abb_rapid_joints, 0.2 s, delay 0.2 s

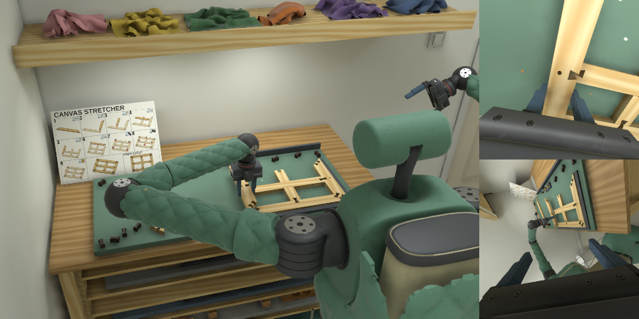R joints 82 83 -66 109 -34 75 -147, 631 -419 361, 3 86 -50, -10 -50 -86, 110. L joints 85 54 -90 120 85 -88 66, 663 214 69, 0 0 -100, 0 -100 0, 44. Torso joints 581. Base. Camera -743 615 1168, 81 -22 -55, -25 -97 0
T_ROB_R: MoveAbsJ [82.0,83.3,-65.7,109.1,-33.7,74.8,-146.7], vmax, fine, tool0;
T_ROB_R: g_MoveTo 110.0;
T_ROB_L: MoveAbsJ [85.0,53.8,-89.8,119.8,85.1,-87.9,66.1], vmax, fine, tool0;
T_ROB_L: g_MoveTo 44.0;
Set_torso [581.4];
Set_base [0.0,0.0,0.0];

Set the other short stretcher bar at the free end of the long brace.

T_ROB_L: MoveAbsJ [85.0,53.9,-89.8,119.8,85.0,-87.9,65.9], vmax, fine, tool0;
T_ROB_L: g_MoveTo 33.1;
Set_base [0.0,0.1,0.0];
